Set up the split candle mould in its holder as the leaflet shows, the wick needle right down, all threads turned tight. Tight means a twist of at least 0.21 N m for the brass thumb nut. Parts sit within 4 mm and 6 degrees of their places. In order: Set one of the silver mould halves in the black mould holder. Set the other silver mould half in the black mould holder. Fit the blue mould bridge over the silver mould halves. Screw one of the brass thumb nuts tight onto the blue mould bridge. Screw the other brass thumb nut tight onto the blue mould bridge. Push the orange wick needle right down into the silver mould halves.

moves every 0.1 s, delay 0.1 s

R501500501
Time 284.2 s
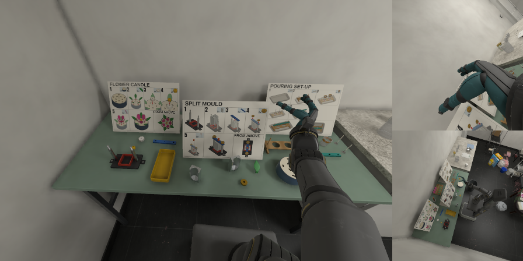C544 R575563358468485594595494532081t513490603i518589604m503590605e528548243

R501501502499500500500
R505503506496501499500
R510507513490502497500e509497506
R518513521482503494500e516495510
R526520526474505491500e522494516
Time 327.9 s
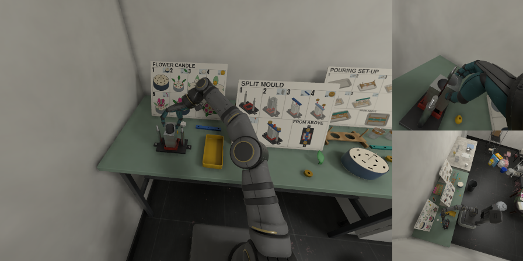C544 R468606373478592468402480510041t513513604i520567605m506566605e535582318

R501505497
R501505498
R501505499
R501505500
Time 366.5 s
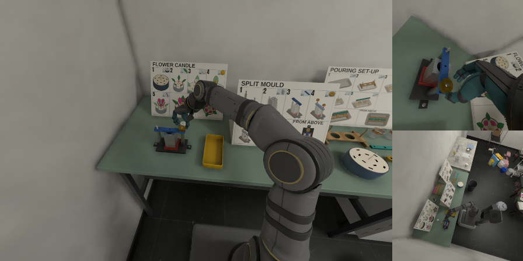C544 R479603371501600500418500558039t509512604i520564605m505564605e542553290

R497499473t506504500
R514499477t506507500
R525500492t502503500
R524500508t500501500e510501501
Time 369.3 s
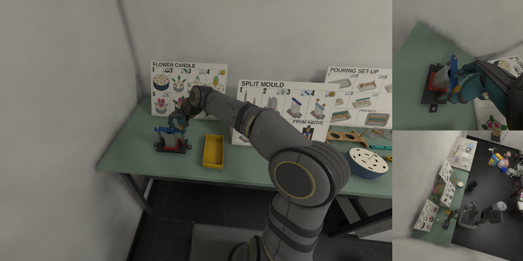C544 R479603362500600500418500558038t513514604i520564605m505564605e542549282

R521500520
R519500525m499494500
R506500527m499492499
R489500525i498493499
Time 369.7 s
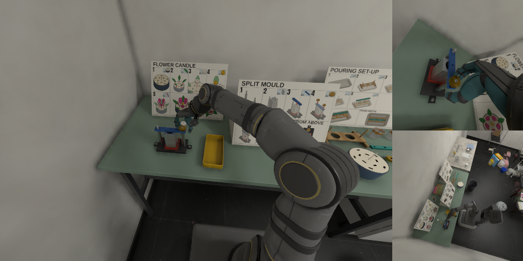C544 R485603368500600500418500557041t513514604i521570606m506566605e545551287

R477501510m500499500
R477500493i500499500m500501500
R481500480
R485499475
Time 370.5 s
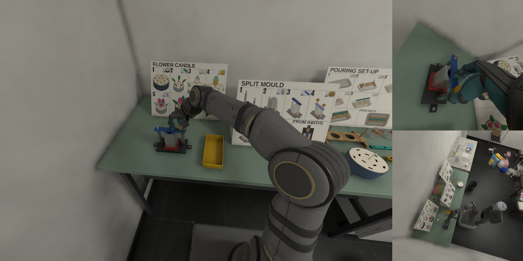C544 R479603362500600500418500558038t514514604i520564605m505564605e542549281

R509501516
R500501518
R495501511m499493499
hold
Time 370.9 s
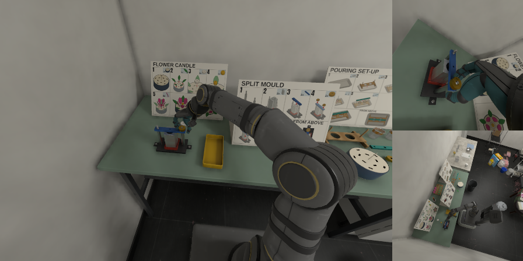C544 R482603367500600500418500558038t513515604i520565605m506566605e543551286

Rm500499500
Rm500501500
hold
Rt499502500i500497500m500498500
R501499501t499504500i500495500m500496500
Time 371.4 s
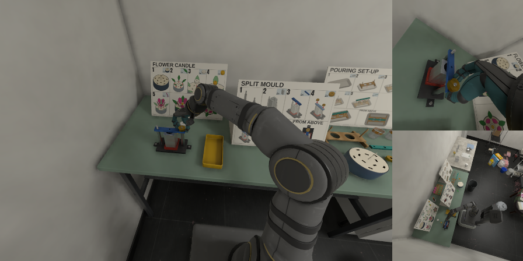C544 R481603367500600500418500558037t513515604i520564605m506564605e543551287

Ri500495500m500496500
Rt500504500i500495500m500496500
Rt500503500i500495500m500496500
Rt500503500i500495500m500496500
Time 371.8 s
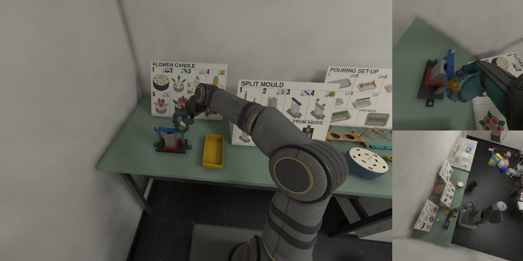C544 R481603367500600500418500558027t512519604i520558606m505558605e543551287

Rt500503500i499500500m500496500
R501499500t500499500m500495500
Rt501510498i499493498m500496499
Rt502521494i499486496m499491496
R501500500500501500500t502522493
R501499500500507500500t502522493i498487496m499490496
R501499499500513500500i498487496
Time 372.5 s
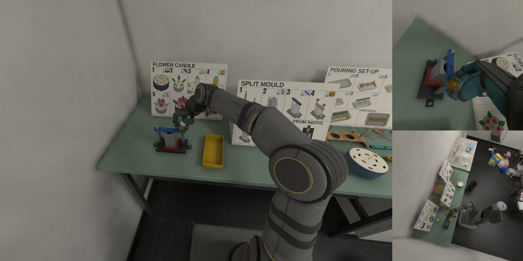C544 R481603367500600500419500558022t512522604i521557605m505556605e542551286

R500499499500518500500
R501499500500520500500t504520494
R501499500500520501500
R501499500500520500500t507524492i497486496m500490496
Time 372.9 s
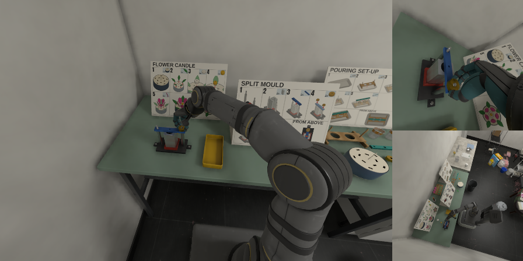C544 R481603367500600500430500572021t509522604i521556605m504555605e540549283

R501499500500521500500t508526490i497484495m500488495
R501499500500521500500t509529488i496483494m500487494
R501499500501521500500t510529488
R501499500501520500500t511529488
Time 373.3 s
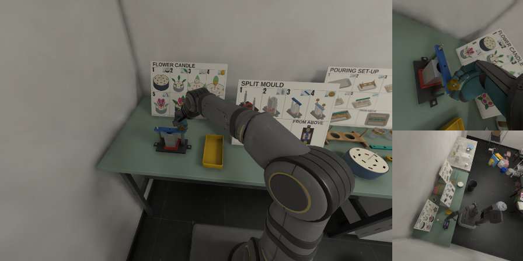C544 R481603367500600500452500588020t507523603i521555605m505555604e537548279

R501499500500521500500i497483494
R501499500500521500500
R501499500500521500500t513529488
R501499500500521500500
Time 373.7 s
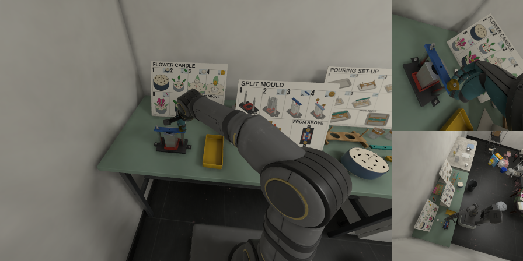C544 R481603367500600500475500597020t507523603i521555605m505555604e534548278

R501499500500521500500
R501499500500520500500
R501499500500514500500t515529488i496482494
hold
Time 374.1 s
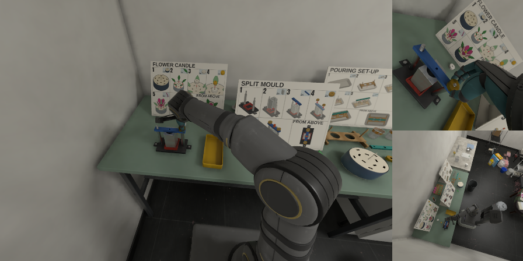C544 R481603367500600500498500600020t508522604i522555605m505556605e532548280

hold
hold
Rt514530487m500486494
hold
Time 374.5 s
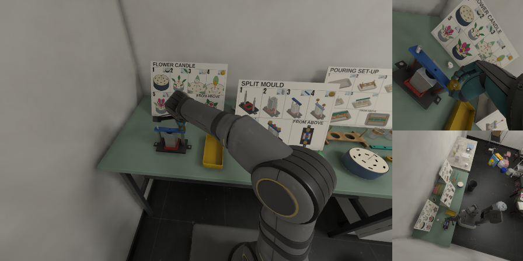C544 R481603367500600500501500600020t509522604i522555606m505556605e532549280

hold
Rt507516495i497491497m499493497
Rt499500500i500499500m499500500
R502498501t499499500i500501500m500501500
R502497501t499499500i500502500m500501500
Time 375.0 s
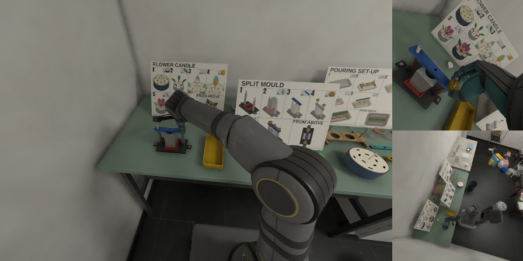C544 R481603367500600500501500600023t509521604i522555606m505557605e532549280

R502496500t500499500i499502500m500502500
R501495500t500498500i500502500m500503500
R500493500t502493499i500509499m500509500
R500490500t503491500i499511499m500510500
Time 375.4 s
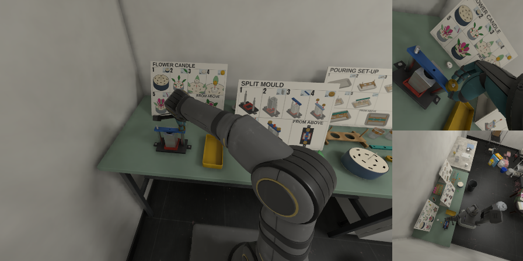C544 R481602367500600500502500600028t509518604i522558606m505560605e532549280

R500488500t503493500i498509499m500507500
R501487500i498504500
R501491500
Rt501500500
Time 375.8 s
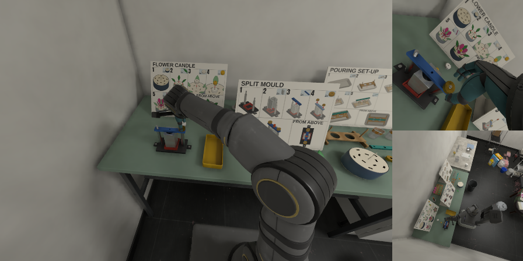C544 R481598367500600500502500600045t512511604i520568605m505568605e532548279

R501498500
hold
hold
R513499499503497501500t500495500i500504500m500505500
R526498497506493502500
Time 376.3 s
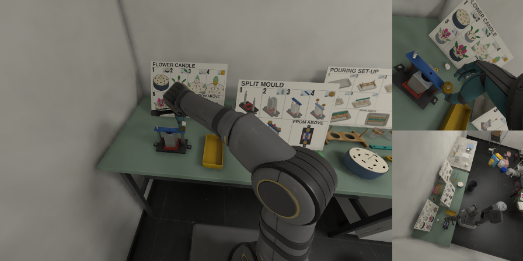C544 R481597367500600500502500600045t513511604i520568605m505568605e533548278

R540497494509488503500i500504500
R547496492511485502500
R553496492512484501500
R556495492512484500500
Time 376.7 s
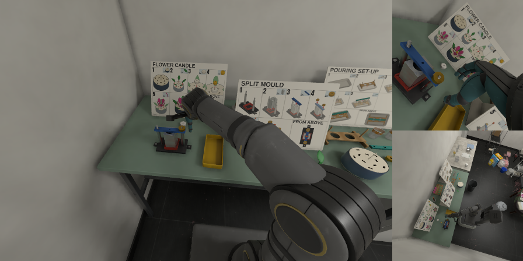C544 R494597366496599511487489599054t512506604i520572605m505572605e536545263

R559495493511484498500
R561494493508483496500
R561495493504482494500
R559495493500482493500
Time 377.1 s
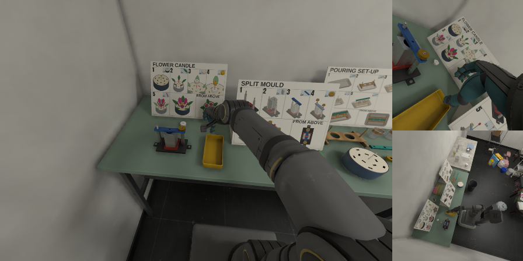C544 R514595363495597522468478592054t512506604i520573605m505573605e539545253

R551496495495484494500
R541496497492487495500
R529498499490491496500
R520499499491494497500
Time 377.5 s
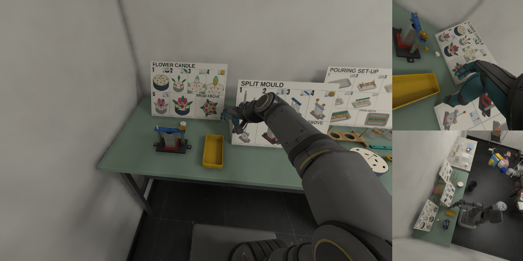C544 R530594362498598518452483586054t512506604i520573605m505573605e541545255

R511499500
hold
R502500501499499500500
hold
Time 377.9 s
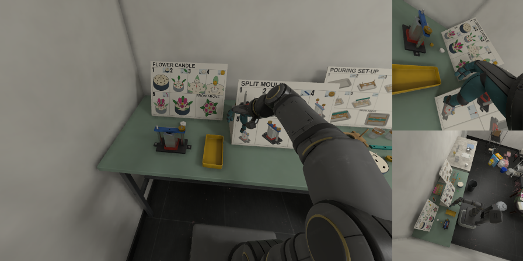C544 R535593361500600510447491585054t512506604i520573605m505573605e541545259

hold
hold
hold
B500496500
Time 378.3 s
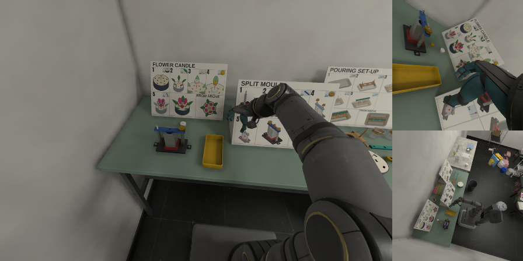C544 R535593361500600510447492584054t512506604i520573605m505573605e541545259

B501489500
B501480500
B501472500
B501464500
